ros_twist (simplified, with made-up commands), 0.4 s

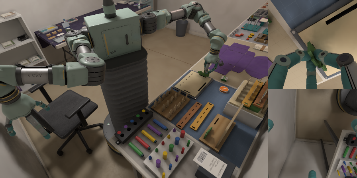R 429 -454 309, 0 0 -100, 0 100 0, 142, tips 0 -82 147, 71 41 147, -71 41 147. L 252 580 63, 1 -7 -100, 39 -92 7, 2, tips 0 11 146, 6 -6 145, -6 -6 144. Base. Camera 899 -198 781, -69 22 -68, 38 92 -9

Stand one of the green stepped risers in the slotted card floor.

right_twist: {linear: {x: -0.001, y: 0.000, z: 0.000}, angular: {x: 0.00, y: 0.00, z: 0.00}}
right_gripper: {position: 0.142}
right_thumb: {thumb_x: 0.000, thumb_y: 0.000, thumb_z: 0.000}
right_index: {index_x: 0.000, index_y: 0.000, index_z: 0.000}
right_middle: {middle_x: 0.000, middle_y: 0.000, middle_z: 0.000}
left_twist: {linear: {x: 0.000, y: -0.001, z: -0.014}, angular: {x: 0.00, y: 0.00, z: 0.00}}
left_gripper: {position: 0.000}
left_thumb: {thumb_x: 0.000, thumb_y: 0.000, thumb_z: 0.000}
left_index: {index_x: 0.000, index_y: 0.000, index_z: 0.000}
left_middle: {middle_x: 0.000, middle_y: 0.000, middle_z: 0.000}
cmd_vel: {linear: {x: 0.000, y: 0.000}, angular: {z: 0.000}}
